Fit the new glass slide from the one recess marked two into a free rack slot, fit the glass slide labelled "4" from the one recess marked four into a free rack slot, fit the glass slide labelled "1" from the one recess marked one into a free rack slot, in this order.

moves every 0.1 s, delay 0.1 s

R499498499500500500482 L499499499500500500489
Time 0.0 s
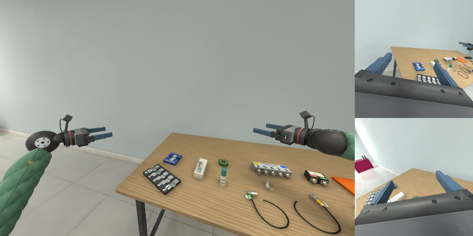C515 R603551388451507587587498549110e687540228 L411557390572507569570497428110e352649274

R498499498499498499500 L507503497498500502500
R496500498496494497500 L518509495495500505500
R495501498494492495492 L526512493493500508500
R493502497493491494500e489458511 L530516492491500510488
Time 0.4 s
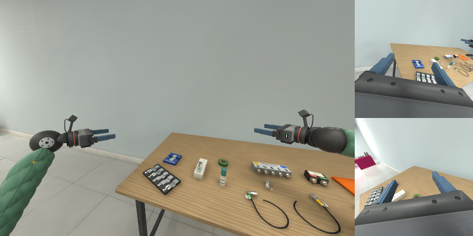C515 R602552388446512583584498554085e686534228 L417560389571514569570497428099e351648275

R492502497492489494494 L535519491490500511477
R492503497492488493500 L539521490489500512500
R491503497491487492494 L541522489488500512489e503484522
R491503496490487491500 L542522489487500513500e507484527
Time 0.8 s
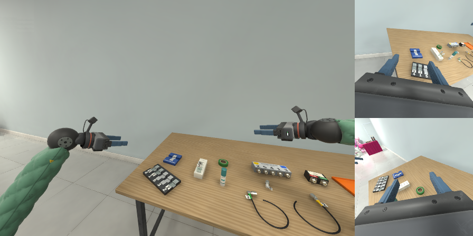C515 R599554387435527571573497568073e680515232 L433569386566537565571498429066e348642279

R490503496490487491494 L543523489487501514489
R490504496490488491500 L542522489487501513500
R490504496489489490494 L543522487487500513489
R489504497489490489500 L541521487487500513500
